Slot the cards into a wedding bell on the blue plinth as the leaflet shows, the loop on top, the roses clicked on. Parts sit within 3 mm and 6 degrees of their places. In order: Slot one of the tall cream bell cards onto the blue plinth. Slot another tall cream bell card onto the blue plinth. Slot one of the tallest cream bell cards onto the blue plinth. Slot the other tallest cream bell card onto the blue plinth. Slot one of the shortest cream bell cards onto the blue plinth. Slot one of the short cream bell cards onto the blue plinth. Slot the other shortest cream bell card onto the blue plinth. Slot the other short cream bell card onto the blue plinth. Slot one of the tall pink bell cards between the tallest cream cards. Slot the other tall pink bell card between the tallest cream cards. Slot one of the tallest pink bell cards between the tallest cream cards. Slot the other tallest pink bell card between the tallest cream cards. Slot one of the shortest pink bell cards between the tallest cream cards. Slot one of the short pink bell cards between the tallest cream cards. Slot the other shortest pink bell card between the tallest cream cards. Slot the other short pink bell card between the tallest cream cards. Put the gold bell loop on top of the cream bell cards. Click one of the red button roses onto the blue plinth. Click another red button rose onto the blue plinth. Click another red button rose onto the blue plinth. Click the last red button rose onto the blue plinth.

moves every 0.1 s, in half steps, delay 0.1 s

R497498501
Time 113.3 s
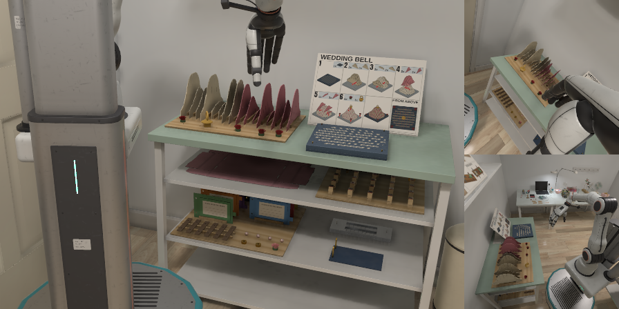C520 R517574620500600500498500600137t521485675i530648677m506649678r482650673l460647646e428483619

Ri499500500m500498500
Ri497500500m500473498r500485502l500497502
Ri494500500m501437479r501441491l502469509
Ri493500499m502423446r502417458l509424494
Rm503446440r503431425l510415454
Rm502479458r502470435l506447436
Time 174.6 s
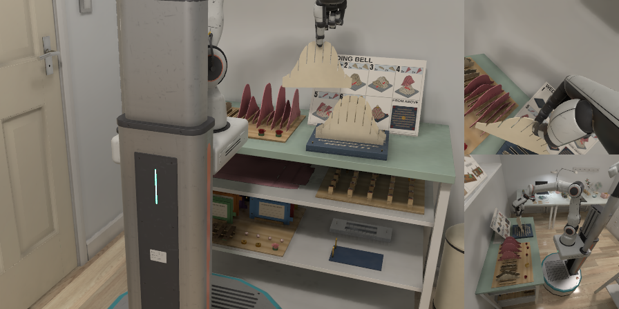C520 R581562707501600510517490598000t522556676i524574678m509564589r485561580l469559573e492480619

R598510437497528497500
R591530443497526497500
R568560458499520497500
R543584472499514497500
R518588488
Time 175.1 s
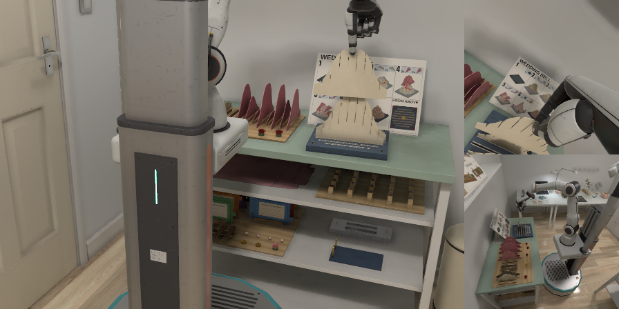C520 R604571693503600509538491592000t522556676i524574678m509564589r485561580l469559573e502482621

R504580495
R498566499
R497554501
R497548501
R498546499
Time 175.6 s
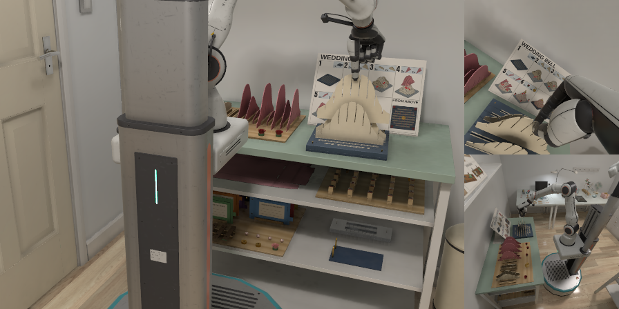C520 R606590692504600508539491592000t522556676i524574678m509564589r485561580l469559573e508484623

R498536499
R498524499
R497512501
R498506499
R498504499
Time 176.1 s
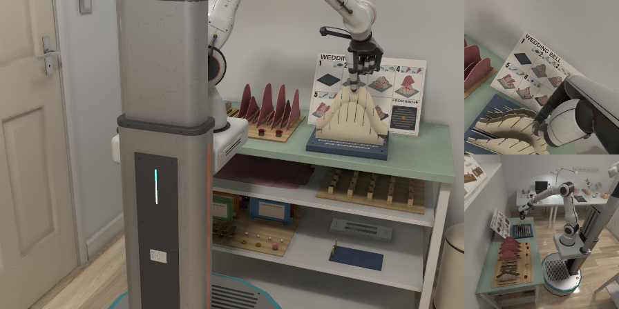C520 R606597692504600508539491592000t522556676i524574678m509564589r485561580l469559573e511485624

hold
R498498499
hold
hold
hold
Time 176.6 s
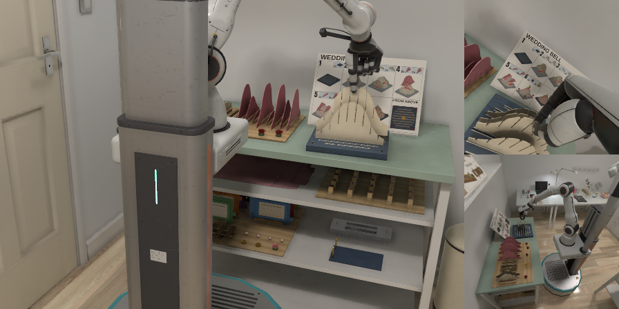C520 R606598692505600508539491592000t522556676i524574678m509564589r485561580l469559573e511485624

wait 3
R496498500
hold
R496498500
hold
R498498499
